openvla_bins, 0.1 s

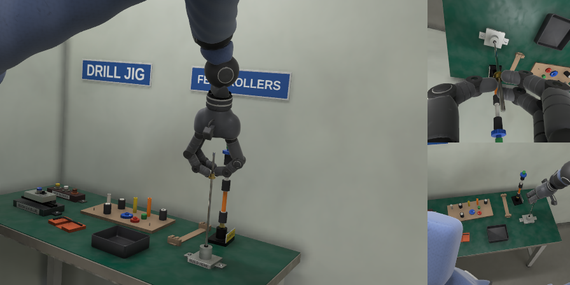R -1 76 1028, -7 89 45, -93 -22 29, 1, tips 0 -14 159, 15 13 161, -15 8 159. Camera 441, 9 -99 -13

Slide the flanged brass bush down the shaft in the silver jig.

128 133 128 137 128 125 1 128 128 128 128 128 128 128 128 128
